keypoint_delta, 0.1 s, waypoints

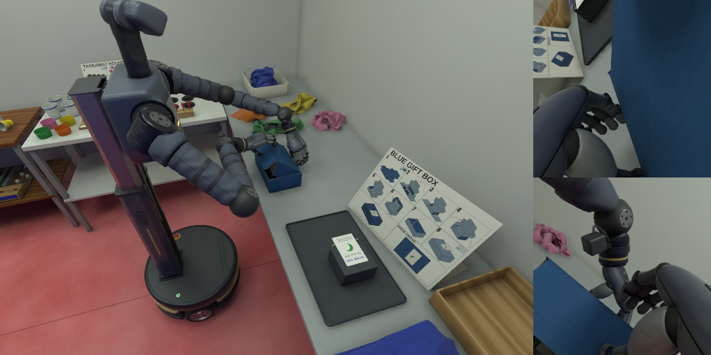R -11 690 978, 49 81 31, 68 -58 44, 51, tips 15 14 125, 21 79 125, 4 79 125, -13 80 122, -27 82 109. L 127 795 1029, 17 98 6, -34 0 94, 56, tips 15 -12 125, 21 -83 126, 4 -82 126, -12 -84 122, -27 -85 109. Base. Camera 867, -1 66 75, 100 2 0

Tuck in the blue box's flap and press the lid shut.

R508525498522487516509482508t500501500m500500500r500500500l500500500 L501501500498501504500501496t500500500i500500500m500500500r500500500l500500500 B500500500
